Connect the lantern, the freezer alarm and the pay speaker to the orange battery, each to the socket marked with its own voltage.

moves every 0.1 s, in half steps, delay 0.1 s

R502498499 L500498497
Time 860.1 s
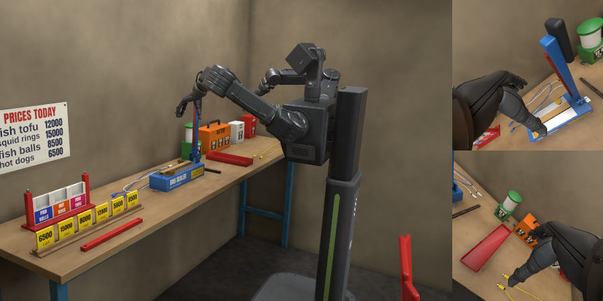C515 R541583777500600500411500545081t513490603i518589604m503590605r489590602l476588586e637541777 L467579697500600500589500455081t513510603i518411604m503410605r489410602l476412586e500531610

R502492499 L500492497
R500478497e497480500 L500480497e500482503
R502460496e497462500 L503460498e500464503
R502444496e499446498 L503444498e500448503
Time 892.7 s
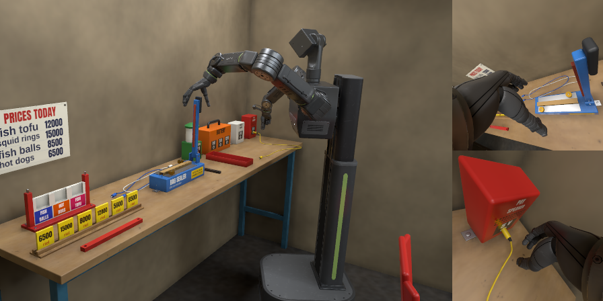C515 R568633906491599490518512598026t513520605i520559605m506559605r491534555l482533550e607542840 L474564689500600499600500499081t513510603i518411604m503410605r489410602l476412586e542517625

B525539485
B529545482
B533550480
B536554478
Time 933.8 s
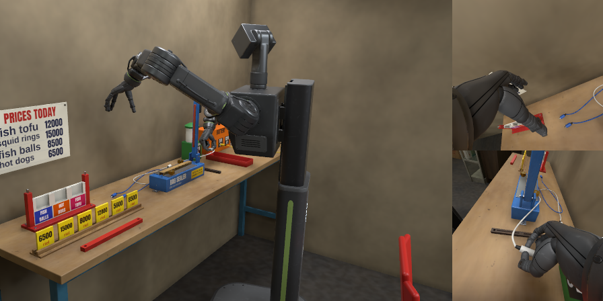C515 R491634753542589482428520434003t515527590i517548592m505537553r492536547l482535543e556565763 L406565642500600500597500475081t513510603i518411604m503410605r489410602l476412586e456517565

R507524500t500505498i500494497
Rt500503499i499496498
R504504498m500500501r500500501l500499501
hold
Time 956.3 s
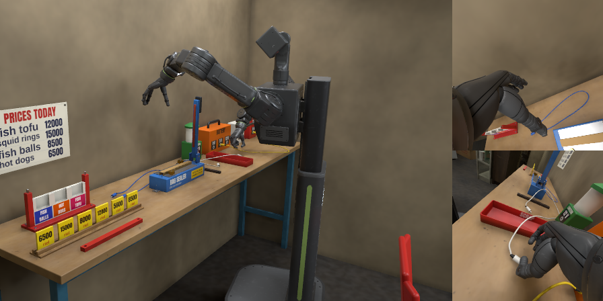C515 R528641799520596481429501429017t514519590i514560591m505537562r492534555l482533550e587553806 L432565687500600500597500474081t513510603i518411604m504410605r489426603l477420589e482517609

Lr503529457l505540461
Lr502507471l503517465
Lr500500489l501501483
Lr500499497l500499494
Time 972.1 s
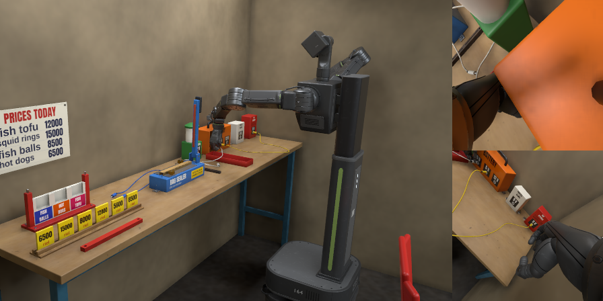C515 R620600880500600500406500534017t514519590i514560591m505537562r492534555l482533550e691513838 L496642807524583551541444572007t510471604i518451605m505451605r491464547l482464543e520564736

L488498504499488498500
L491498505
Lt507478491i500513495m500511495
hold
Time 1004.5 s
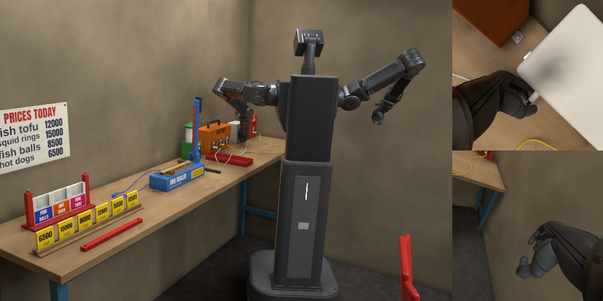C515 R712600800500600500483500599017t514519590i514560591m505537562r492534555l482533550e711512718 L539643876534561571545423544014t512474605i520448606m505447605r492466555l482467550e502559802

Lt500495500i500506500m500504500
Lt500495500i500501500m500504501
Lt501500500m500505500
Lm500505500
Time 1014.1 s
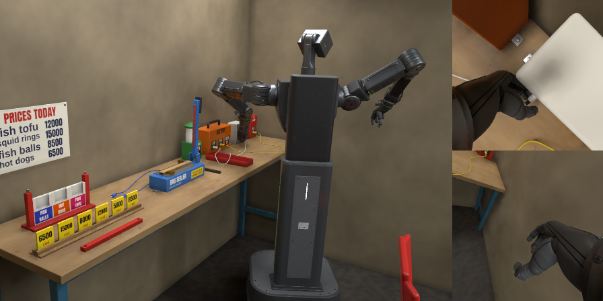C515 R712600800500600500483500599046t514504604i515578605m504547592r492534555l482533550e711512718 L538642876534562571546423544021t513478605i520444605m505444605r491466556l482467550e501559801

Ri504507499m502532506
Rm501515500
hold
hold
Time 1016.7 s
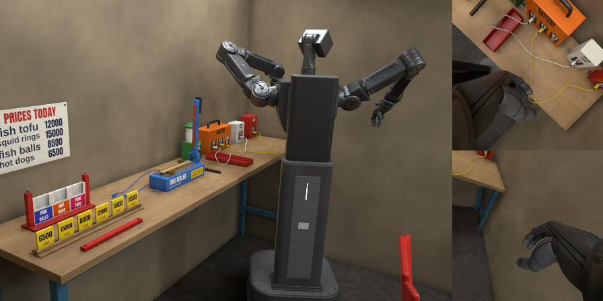C515 R712601800500600500483500599027t512520605i520559605m505559605r492534556l482533550e711512719 L575578825534561572546423544026t512480605i520441605m505442605r491466556l482467550e505512785

hold
hold
B500500502
B499500509
B497500520
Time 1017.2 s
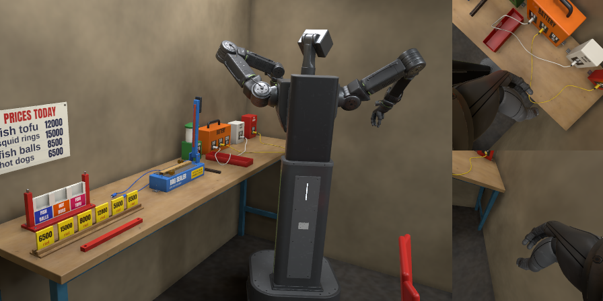C515 R712601801500600500483500599027t512520605i520559605m505559605r492534556l482533550e711512719 L574578825534561571546423545026t512480605i520441605m505442605r491466556l482467550e505512785

B495501531
B493501540
B492501549
B491501558
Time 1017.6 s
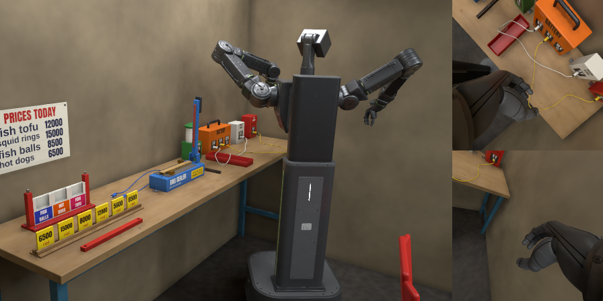C515 R704601809500600500474500596027t512520605i520559605m505559605r492534556l482533550e711512726 L564578820527561574541423549026t512480605i520441605m505442605r491466556l482467550e500512775

B490501566
B489501572
B488501577
B487501581
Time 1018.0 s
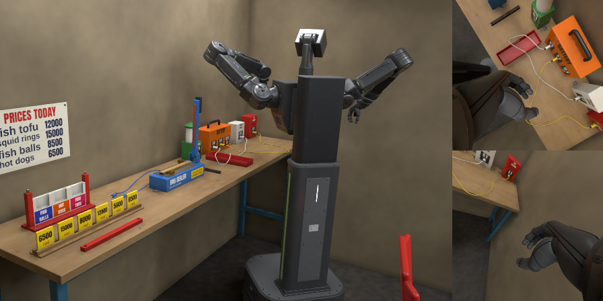C515 R685601823500600500455500590027t512520605i520559605m505559605r492534556l482533550e708512742 L546578807512561578531423556026t512480605i520441605m505442605r491466556l482467550e492512752

B487501583
B487502584
B487502584
B487501582
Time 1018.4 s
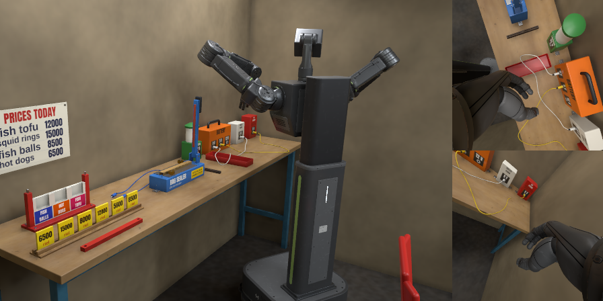C515 R658601835500600500435500576027t512520605i520559605m505559605r492534556l482533550e700512762 L527578786493561579517423562026t512480605i520441605m505442605r491466556l482467550e487512720

B487501579
B488501575
B489501569
B490501562
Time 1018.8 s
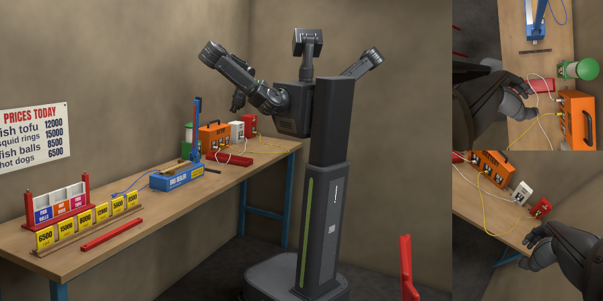C515 R631600840500600500420500560027t512520605i520559605m505559605r492534556l482533550e688512778 L514578763476561575503423564026t512480605i520441605m505442605r491466556l482467550e490512689

B492501554
B493501545
B495501536
B496501526
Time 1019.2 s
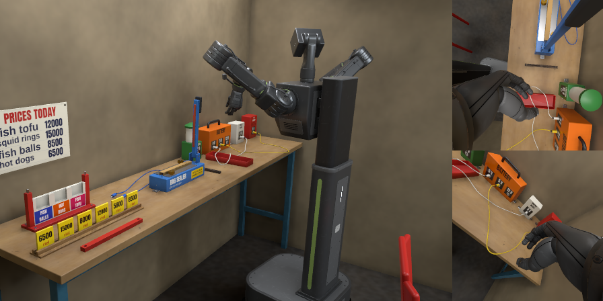C515 R611601840500600500411500546027t512520605i520559605m505559605r492534556l482533550e675512789 L508578745464561570492423563026t512480605i520441605m505442605r491466556l482467550e498512665

B498500515
B499501505
B499505501
B498512502
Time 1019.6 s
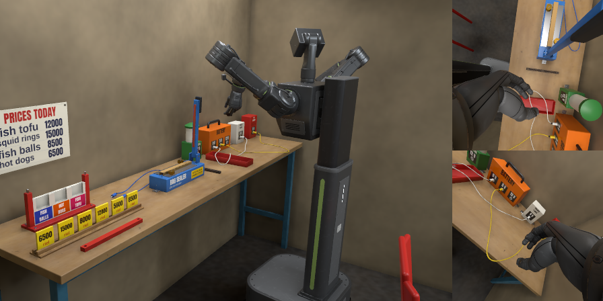C515 R607601839500600500410500544027t512520605i520559605m505559605r492534556l482533550e673512790 L507578742462561569491423563026t512480605i520441605m505442605r491466556l482467550e499512661

B497521504
B496529506
B495536507
B494542509
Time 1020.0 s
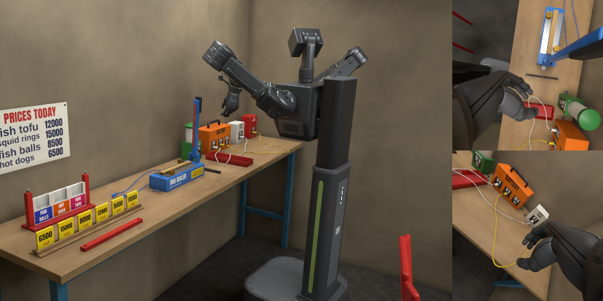C515 R601601831500600500410500543027t512520605i520559605m505559605r492534556l482533550e669512784 L502578732461561569490423563026t512480605i520441605m505442605r491466556l482467550e496512653

B494548510
B493554511
B492559512
B490564513
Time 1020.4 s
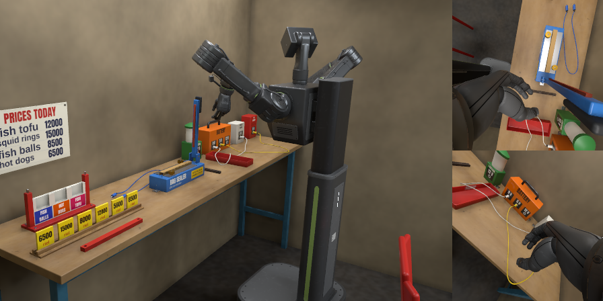C515 R588601813500600500408500540027t512520605i520559605m505559605r492534556l482533550e657512769 L491578711459561567488423563026t512480605i520441605m505442605r491466556l482467550e488512633

B490567513
B490570514
B490573515
B489574515
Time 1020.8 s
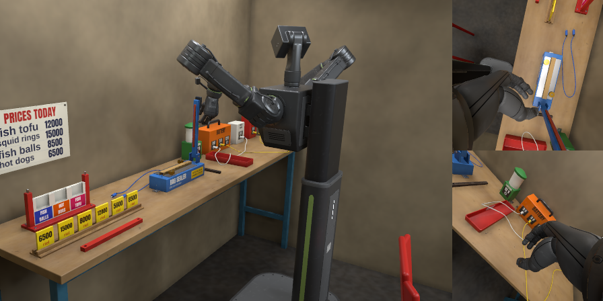C515 R568601783500600500407500536027t512520605i520559605m505559605r492534556l482533550e638512740 L476578677456561566485423562026t512480605i520441605m505442605r491466556l482467550e475512596

B489575515
B489574515
B489573515
B490571514
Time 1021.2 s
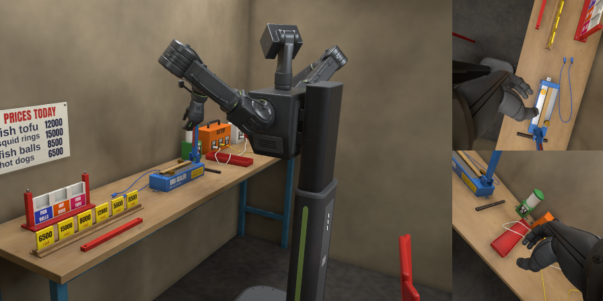C515 R550600753500600500405500532027t512520605i520559605m505559605r492534556l482533550e622512714 L463578643453561564483423561026t512480605i520441605m505442605r491466556l482467550e466512563

B490569514
B491566513
B491561513
B492556511
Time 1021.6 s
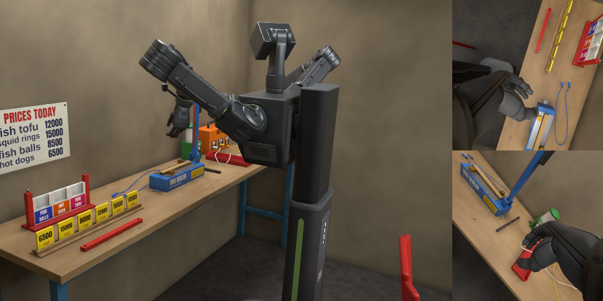C515 R535600726500600500404500528027t512520605i520559605m505559605r492534556l482533550e608512690 L452578613451561562480423561026t512480605i520441605m505442605r491466556l482467550e458512533

B493550510
B494545509
B494538508
B495531506
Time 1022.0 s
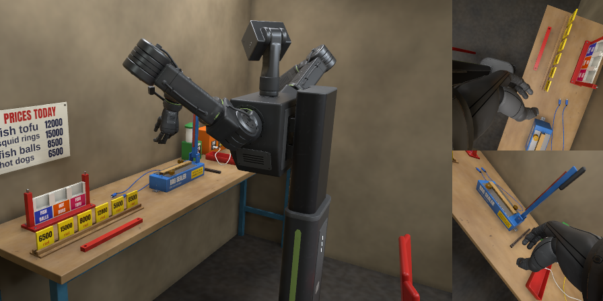C515 R526600709500600500403500526027t512520605i520559605m505559605r492534556l482533550e601512676 L446578594449561561479423560026t512480605i520441605m505442605r491466556l482467550e454512516

B497524505
B498516503
B499508502
B500503504
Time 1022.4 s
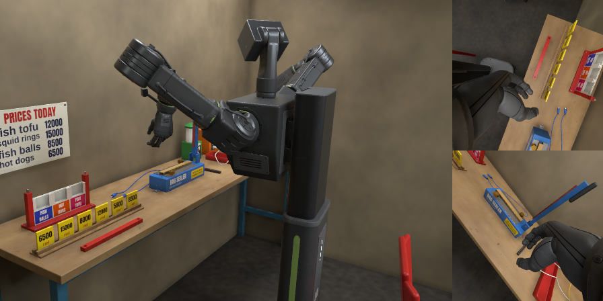C515 R522600699500600500403500525027t512520605i520559605m505559605r492534556l482533550e596512666 L443578583449561560478423560026t512480605i520441605m505442605r491466556l482467550e452512504

L505498504 B501502513
B501503525
B501505539
B501508550
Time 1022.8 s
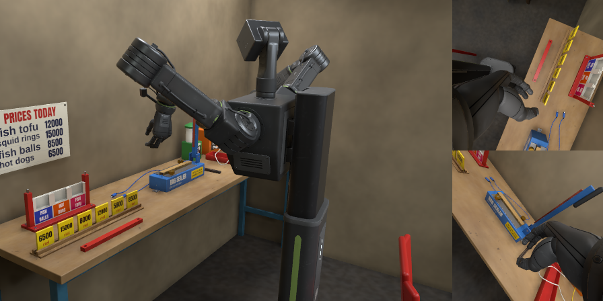C515 R515601698500600500402500520027t512520605i520559605m505559605r492534556l482533550e592512667 L442578579446561557475423559026t512480605i520441605m505442605r491466556l482467550e454512500

B501510561
B502511569
B502511575
B502511578
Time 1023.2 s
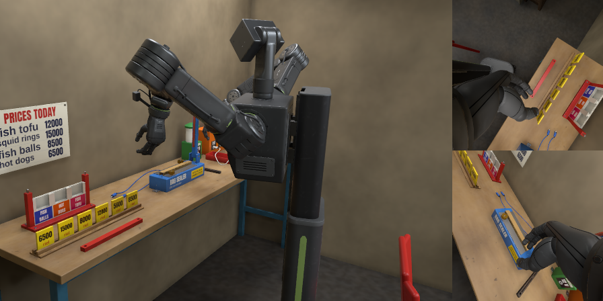C515 R489600686500600500400500502027t512520605i520559605m505559605r492534556l482533550e573512670 L439578555436561547465423553026t512480605i520441605m505442605r491466556l482467550e464512482

B502511580
B502512580
B502512577
B502511572
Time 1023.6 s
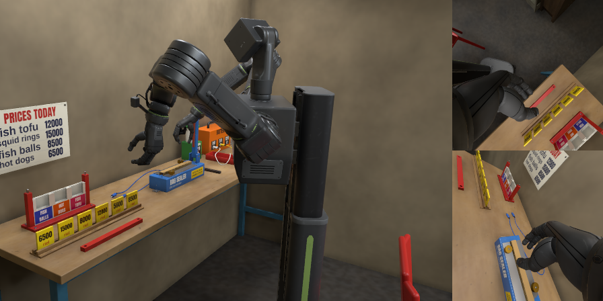C515 R458601662500600500403500476027t512520605i520559605m505559605r492534556l482533550e539512667 L442578523427561529453423543026t512480605i520441605m505442605r491466556l482467550e488512457

B501509564
B501508555
B501506544
B501504532
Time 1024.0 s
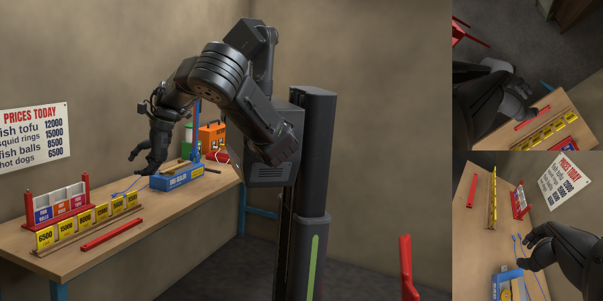C515 R442600645500600500408500462027t512520605i520559605m505559605r492534556l482533550e524512663 L448578505423561518447423535026t512480605i520441605m505442605r491466556l482467550e501512447

B501503518
hold
hold
hold
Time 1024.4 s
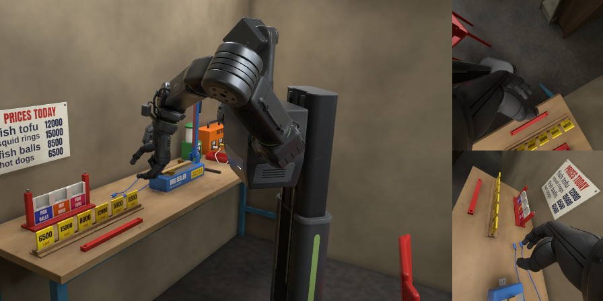C515 R438600639500600500409500458027t512520605i520559605m505559605r492534556l482533550e517512660 L451578500422561514445423532026t512480605i520441605m505442605r491466556l482467550e508512443

hold
hold
hold
hold
R494504497500498500500
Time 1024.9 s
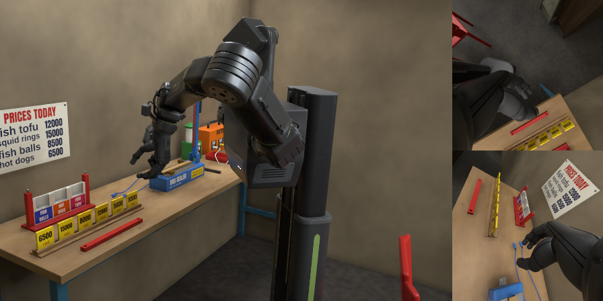C515 R438601639500600500409500458027t512520605i520559605m505559605r492534556l482533550e517512660 L450578500422561514445423533026t512480605i520441605m505442605r491466556l482467550e508512443

R478514491500494496500e468520517
R451528485501492493500e442542528
R426542479502492490500e418568538
R403558478e405594542
